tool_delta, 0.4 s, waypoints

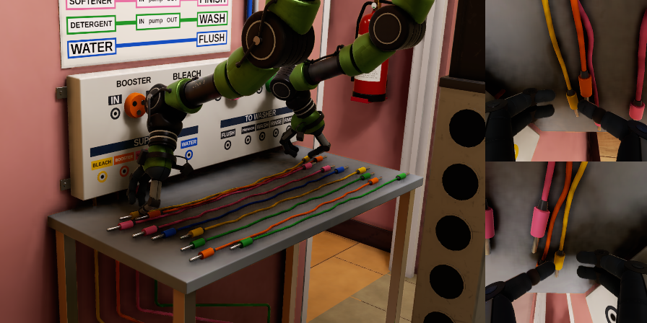R 188 511 1780, -4 94 35, -97 -12 22, 28, tips 0 -23 129, 12 22 131, -12 21 131. L -204 514 1326, -36 93 -3, 38 12 -92, 29, tips 0 24 129, 12 -22 131, -12 -23 130. Base. Camera 530, 1 29 96, 100 -4 0

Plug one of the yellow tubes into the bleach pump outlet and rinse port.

R505501516500500499499t500500500i500500500m500500500 L503495515500500500499t500500500i500500500m500500500 B500500500
